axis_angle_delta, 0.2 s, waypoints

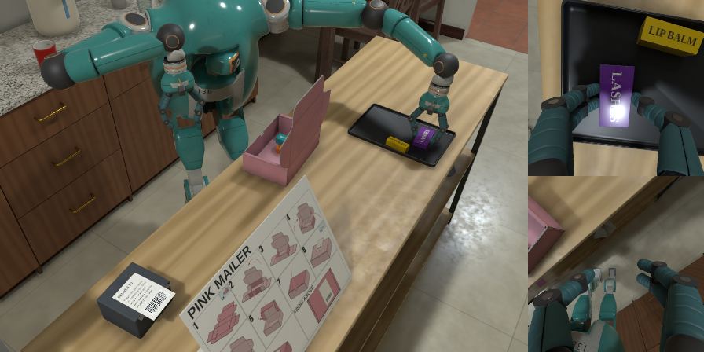R 387 -164 169, 17 -1 -99, 0 -100 1, 60, tips 0 -39 146, 12 38 147, -12 38 147. L 528 576 24, 12 -14 -98, -77 -64 0, 40, tips 0 28 145, 12 -29 147, -12 -29 146. Base. Camera 1531 -335 995, -69 25 -68, 34 94 0

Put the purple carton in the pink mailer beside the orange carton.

right gripper: 6.0; thumb: 0.0 0.0 0.0; index: 0.0 0.0 0.0; middle: 0.0 0.0 0.0
left gripper: 2.6; thumb: 0.0 -0.8 -0.2; index: 0.0 0.7 -0.1; middle: 0.0 0.7 -0.1
base: 0.0 0.0 0.0
